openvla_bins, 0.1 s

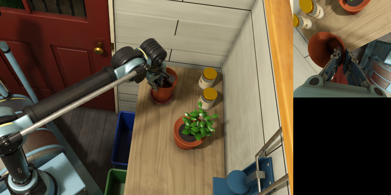R 39 -59 1225, 7 40 92, -78 60 -20, 13. Camera 1274, 7 -49 -87

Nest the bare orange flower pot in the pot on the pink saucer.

130 122 136 128 128 128 0
